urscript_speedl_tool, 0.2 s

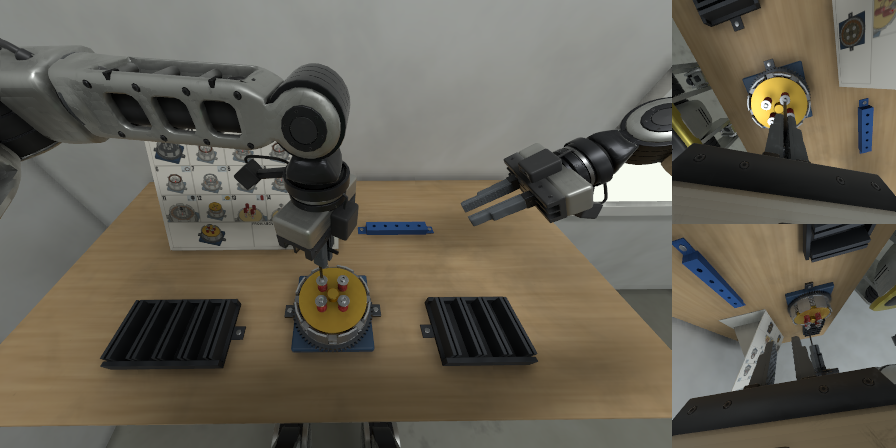R 230 259 270, -77 64 0, 0 0 -100, 22. L -20 283 198, 0 100 0, 48 0 88, 4. Base. Head 0 47. Camera 1310, 0 73 68, 100 0 0

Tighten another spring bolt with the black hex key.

speedl(in_tool([0.000, 0.000, 0.000, 0.00, 0.00, 0.00]), a=5) # right
rq_move(203) # right
speedl(in_tool([0.000, 0.000, 0.023, 0.00, 0.00, 0.00]), a=5) # left
rq_move(254) # left
set_base([0.000, 0.000, 0.00])
set_head([0.00, 0.00])
